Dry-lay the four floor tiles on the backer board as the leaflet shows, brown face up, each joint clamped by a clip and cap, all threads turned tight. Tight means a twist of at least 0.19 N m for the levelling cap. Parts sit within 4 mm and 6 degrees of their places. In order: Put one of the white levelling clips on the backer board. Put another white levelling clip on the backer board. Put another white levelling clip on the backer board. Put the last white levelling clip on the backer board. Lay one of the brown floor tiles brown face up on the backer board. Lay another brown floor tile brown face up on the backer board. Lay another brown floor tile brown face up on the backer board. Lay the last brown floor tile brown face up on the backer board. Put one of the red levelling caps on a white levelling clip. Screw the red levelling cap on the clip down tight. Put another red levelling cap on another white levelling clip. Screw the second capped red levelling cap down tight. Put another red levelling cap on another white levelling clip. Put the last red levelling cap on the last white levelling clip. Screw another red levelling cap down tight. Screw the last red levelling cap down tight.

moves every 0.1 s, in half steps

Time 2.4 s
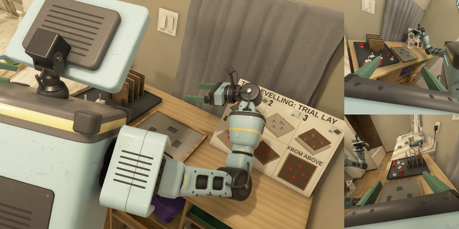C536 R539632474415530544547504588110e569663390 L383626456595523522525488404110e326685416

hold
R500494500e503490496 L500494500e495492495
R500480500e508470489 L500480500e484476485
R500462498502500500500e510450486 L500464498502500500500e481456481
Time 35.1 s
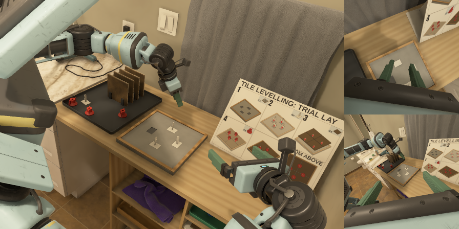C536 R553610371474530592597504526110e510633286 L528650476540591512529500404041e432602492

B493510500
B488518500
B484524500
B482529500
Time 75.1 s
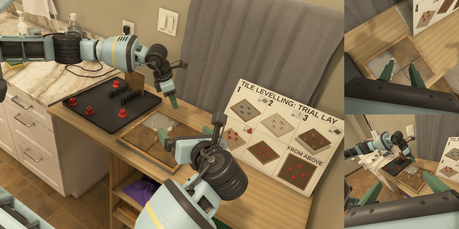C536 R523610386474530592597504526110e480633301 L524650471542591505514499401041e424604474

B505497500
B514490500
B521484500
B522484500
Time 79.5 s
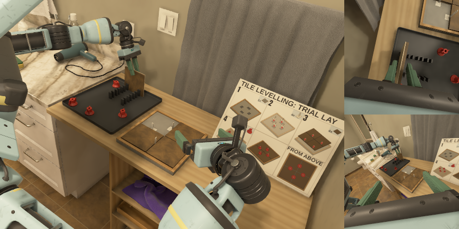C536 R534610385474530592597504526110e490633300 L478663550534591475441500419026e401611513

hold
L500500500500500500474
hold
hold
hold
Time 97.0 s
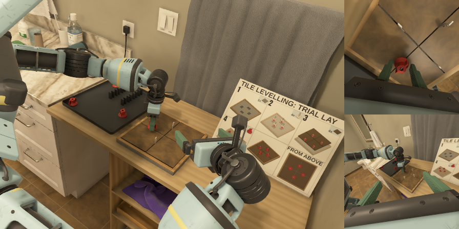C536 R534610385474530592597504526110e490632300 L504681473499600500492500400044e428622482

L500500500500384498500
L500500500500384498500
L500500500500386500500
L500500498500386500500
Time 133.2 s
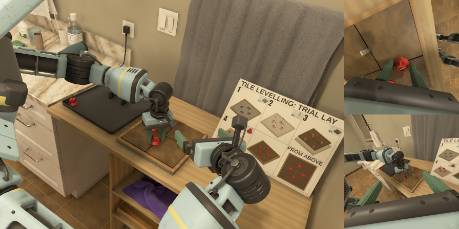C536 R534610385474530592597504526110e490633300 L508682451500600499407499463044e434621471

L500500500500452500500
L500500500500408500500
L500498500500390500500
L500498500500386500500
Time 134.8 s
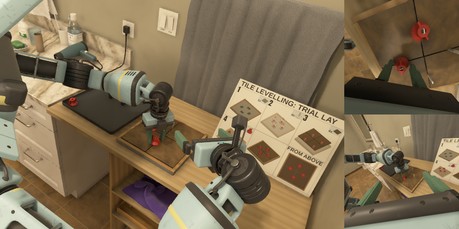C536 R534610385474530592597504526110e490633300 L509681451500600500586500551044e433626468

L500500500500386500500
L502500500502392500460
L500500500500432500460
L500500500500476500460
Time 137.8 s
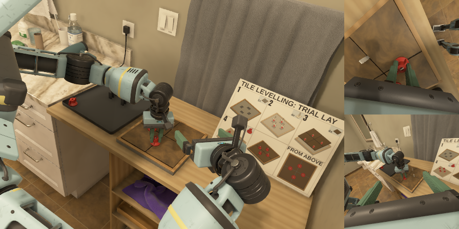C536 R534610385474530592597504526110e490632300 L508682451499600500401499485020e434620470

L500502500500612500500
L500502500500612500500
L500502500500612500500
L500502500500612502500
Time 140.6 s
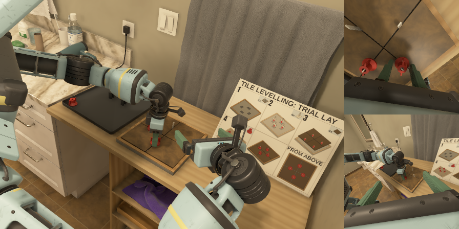C536 R534610385474530592597504526110e490633300 L508682451499600500501500400044e434622470

L500500498500388500500
L500500500500388500500
L500500500502388500500
L500500498502388500500
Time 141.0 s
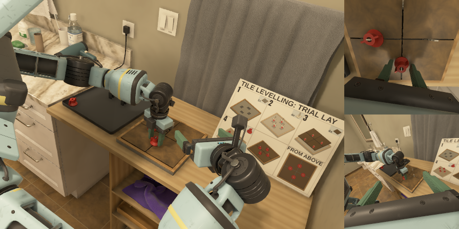C536 R534610385474530592597504526110e490633300 L508682451499600500569500427044e434623469

L500500500500390500500e497514493
L500500500500390500500
L500502500500388500500
L500502500502388500500
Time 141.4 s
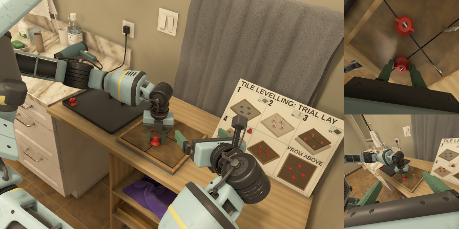C536 R534610385474530592597504526110e490632300 L509682451500600499599500513044e433625468

L500500500502388500500
L500498500500388500500
L500500500500388500500
L502500500500396500460
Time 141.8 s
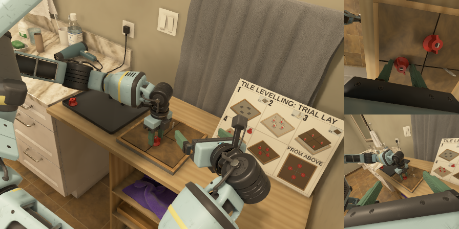C536 R534610385474530592597504526110e490632300 L509682451500600500556501583044e433627467

L500500500500436500460
L500500502500478500460
L500500500500496500473
L500500500
hold
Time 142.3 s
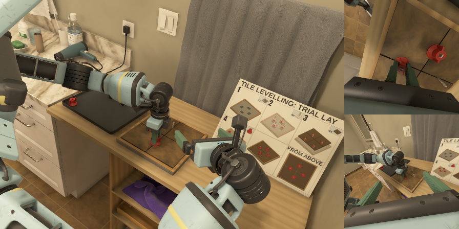C536 R534610385474530592597504526110e490632300 L509682451500600500540501592020e433627467

hold
hold
L500502500500546500500
L500502500500592500500
L500502500500606500500
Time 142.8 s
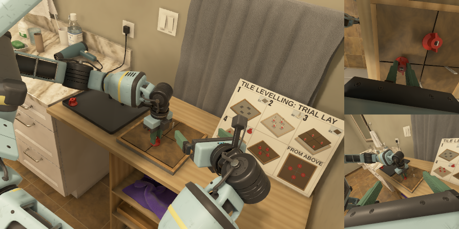C536 R534610385474530592597504526110e490632300 L509682451500600500568501574020e433626467

L500502500500608500500
L500502500500608500500
L500502500500608500500
L500502500500608500500
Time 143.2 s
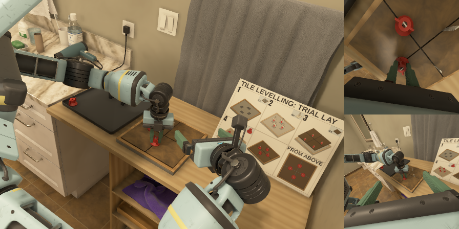C536 R534610385474530592597504526110e490632300 L509682451500600500600500491020e433625468

L500502500500608500500
L500502500500608500500
L500502500500610500500
L500502502500608500500
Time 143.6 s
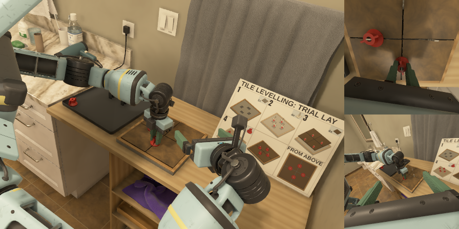C536 R534610385474530592597504526110e490632300 L508682451500600500569500428020e434623469

L500502502500608500500
L500502502500608500500
L500502500500608500500
L500502500500606502500
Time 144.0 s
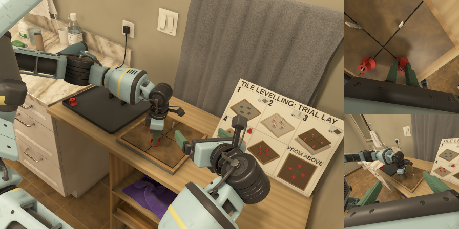C536 R534610385474530592597504526110e490632300 L508682451500600499484499401020e434622470

L500502500500608502500
L500502500500608500500
L500502500498608500500e500504502
L500502500500608500500
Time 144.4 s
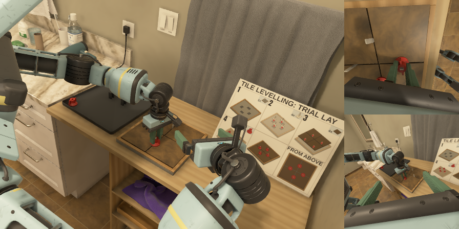C536 R534610385474530592597504526110e490633300 L508682451500600499424499436020e434621470

L500502500500604500500
L502502500500590500500
L500502500500570500500
L500502500500540500500
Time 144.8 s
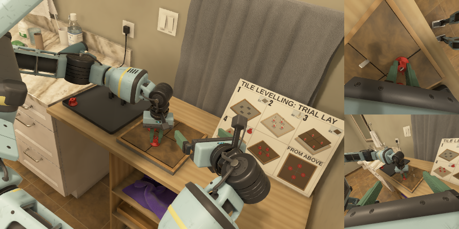C536 R534610385474530592597504526110e490633300 L508682451500600499400499499020e434620470

L500502500500516500500
hold
hold
L500502500500504500524
hold
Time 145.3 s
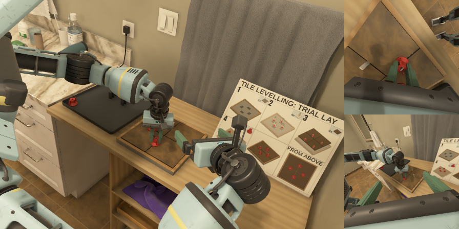C536 R534610385474530592597504526110e490633300 L508682451500600499400500501020e434620470

hold
hold
L500484500500498500500
L500460500498492500500
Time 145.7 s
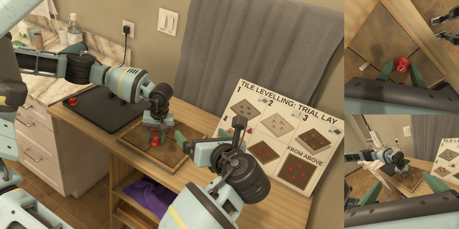C536 R534610385474530592597504526110e490633300 L508682451499600499400499502044e434620471

L500434498492470499496
L501416494482434497500
L503410494477410494500
L505416495477404490500
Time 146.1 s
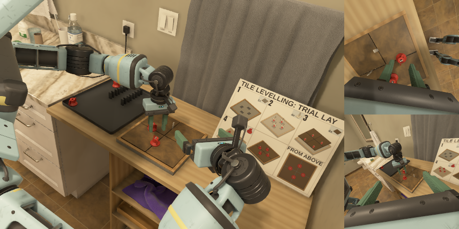C536 R534610385474530592597504526110e490633300 L509667450503600491405500469040e432615478

L507420497480404485500
L508424499483404481500e474498546
L510434502485406479500
L510450502487408478500
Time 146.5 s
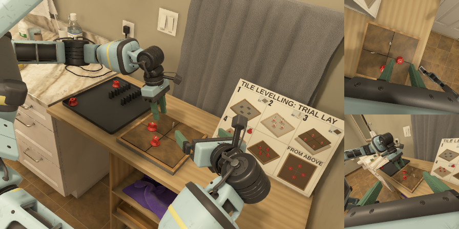C536 R534610385474530592596504526110e490633300 L510650450525596487450501413040e427613488

L508480503493420481500
L505518505496440485500
L504534503498464489500
L502520502
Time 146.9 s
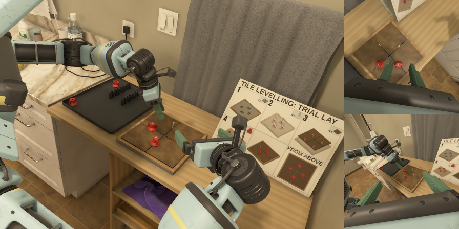C536 R534610385474530592597504526110e490633300 L511648451541591500500500400040e425616490

hold
hold
hold
B502498505
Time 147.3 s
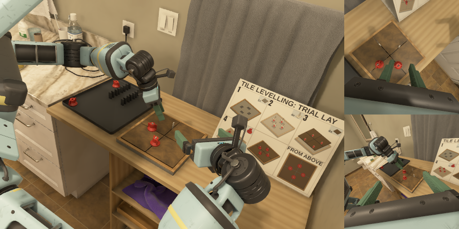C536 R534610385474530592596504526110e490633300 L511650451542591501503499400040e424617490

B508493519
B515487536
B519483547
B519483547
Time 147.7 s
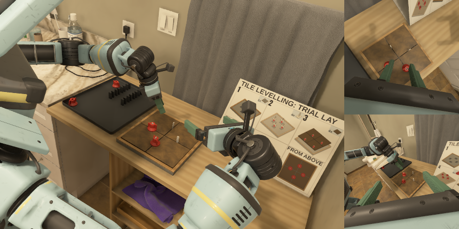C536 R541610401464530588593504537110e505633310 L512650464542591506515500401040e421617493

B515487536
B507493517
hold
hold
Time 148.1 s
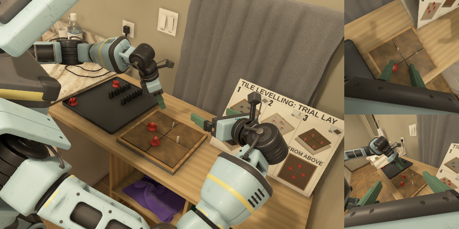C536 R544610408460530586591504541110e515633317 L511650469541591508519499402040e419617495

hold
hold
hold
hold
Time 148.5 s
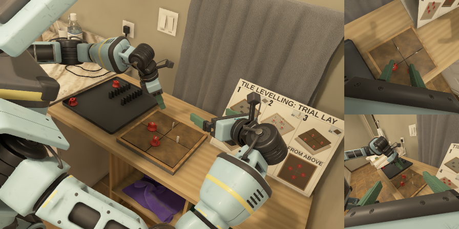C536 R544610408460530586591504541110e514633317 L511650469541591508519499402040e419617494

hold
L487488516500496500500
L471478540500492500518
L450484571500488500500
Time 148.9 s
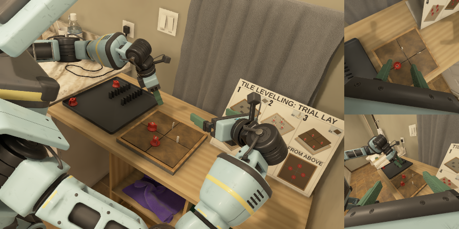C536 R544610408460530587591504541110e514633317 L507647475541591509523500403057e416616497

L432498596500482500500
L424510607500478500500
L424516607500476500500
L424522605500476502500
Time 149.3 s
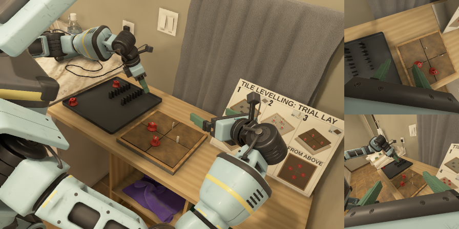C536 R544610408460530587591504541110e514633317 L490649498539591516539500408058e399618509

L426526605500474502500
L426528607500472500500
L424530605500472500500
L424532605500472500500
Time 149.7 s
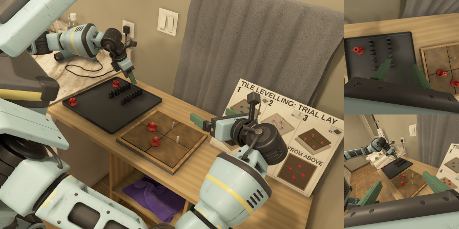C536 R544610408460530587591504541110e514633317 L476655518535591523555499417058e381620516

L426534605500474500500
L426538605502474502500
L429542602502476500500
L431548602500478500500
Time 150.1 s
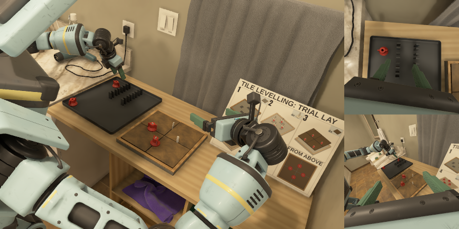C536 R544610408460530587591504541110e514633317 L458664544530591530572500430058e367622518

L435552597500480500500
L456550572500484500500e476504500
L474544546502490500500
L490524523
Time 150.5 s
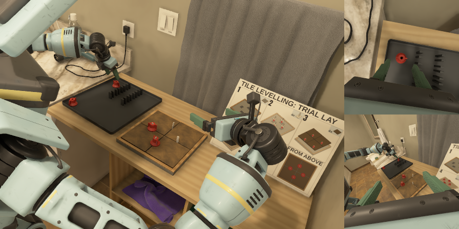C536 R544610408460530586591504541110e514633317 L450673557527591533578500438058e361624518

L497508506500498500500
hold
hold
L507518505500492500496
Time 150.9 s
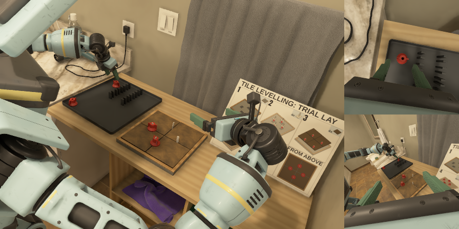C536 R544610408460530586591504541110e514633317 L449675558526591533579499439058e361624518

L514538510500484500500
L516550513500484500500
L516548515502490500500
L512538512502494500500
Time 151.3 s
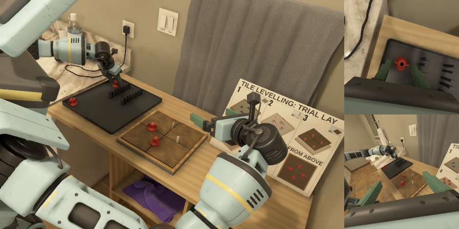C536 R544610408460530586591504541110e514633317 L453684561523591535585500447054e367628516

L507526509
L503514507500500500500
hold
hold
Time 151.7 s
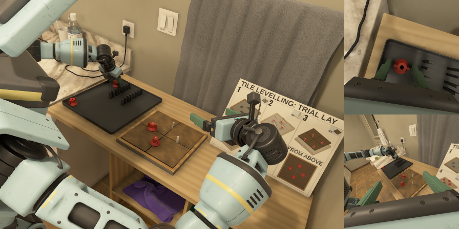C536 R544610408460530586591504541110e514633317 L454688562522591536585500447054e369630515

L500498498500500500460
L500500500500500500460
L500500500500500500460
L500500500500500500490
L500500500500500500490
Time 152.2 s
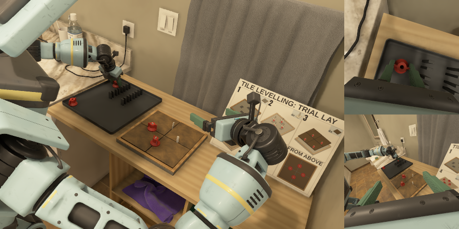C536 R544610408460530586591504541110e514633317 L454687562522591536585500448038e369630515

L500500500500500500490
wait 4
L503476496500502500500
L508448489500506500500
L524428463500510500500
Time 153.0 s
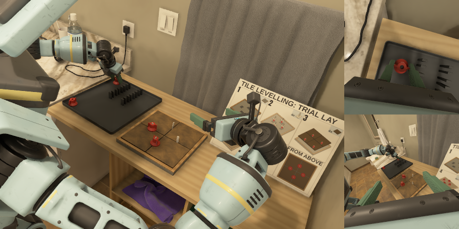C536 R544610408460530586591504541110e514633317 L455680560523591535583500445038e369628516

L543424434500516500500
L561434411500520500500
L569452400500524502500
L570468396500526502500
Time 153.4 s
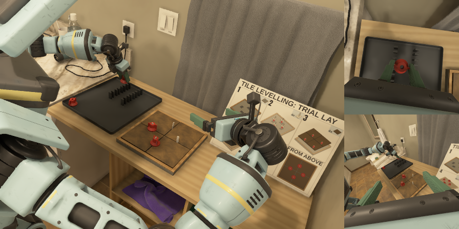C536 R544610408460530586591504541110e514633317 L468667540528591531573501432038e374624516

L570474396498526500500
L572482394498526500500e557494485
L572486392500528500500
L573488390500530500500
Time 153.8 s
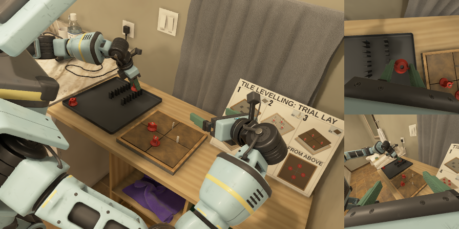C536 R544610408460530586591504541110e514632317 L484663517534591525558500418038e387623513

L573494390498530500500
L573496390498530500500
L572500392500530500500
L573504390500528498500
